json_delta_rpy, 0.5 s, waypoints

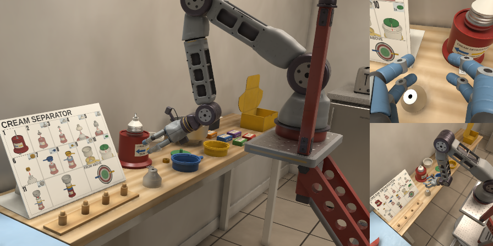R 668 94 136, 79 14 -59, 18 -98 0, 52, tips 18 -34 147, 18 34 147, -18 34 146, -18 -34 147. Base. Camera -212 1382 624, 49 -84 -25, -85 -52 8

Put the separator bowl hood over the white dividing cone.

{"arm": {"position": {"x": -61.7, "y": 35.7, "z": -35.3}, "rotation": {"roll": 0.1, "pitch": 1.3, "yaw": 5.8}, "thumb": {"thumb_x": 0.0, "thumb_y": -0.2, "thumb_z": 0.0}, "index": {"index_x": 0.0, "index_y": 0.4, "index_z": 0.0}, "middle": {"middle_x": 0.0, "middle_y": 0.3, "middle_z": 0.0}, "ring": {"ring_x": 0.0, "ring_y": -0.3, "ring_z": 0.0}}, "base": {"forward": 0.0, "left": -0.1, "turn_left": 0.0}}
